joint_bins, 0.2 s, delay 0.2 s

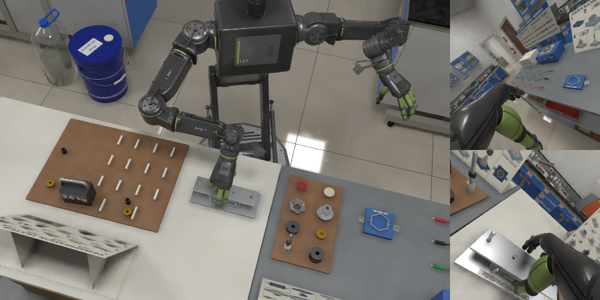R joints 73 36 -81 103 40 -92 87, 538 -166 64, -2 -3 -100, 92 -40 0, 68, tips 15 5 124, 24 88 125, 6 88 125, -10 40 65, -22 39 59. L joints 13 84 15 133 55 -96 63, 400 422 269, 22 13 -97, -83 -49 -26, 96, tips 15 12 123, 21 -106 124, 4 -106 125, -13 -107 122, -28 -104 102. Torso joints 421. Base. Camera 1328 -296 1510, -55 8 -83, 13 99 2

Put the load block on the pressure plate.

128 128 128 129 128 127 128 180 128 128 128 128 128 128 128 128 128 128 128 128 128 128 128 128 128 128 128 128 128 128 255 128 128 128 128 128 128 128 128 128 128 128 128 128 128 128 128 128 128 128
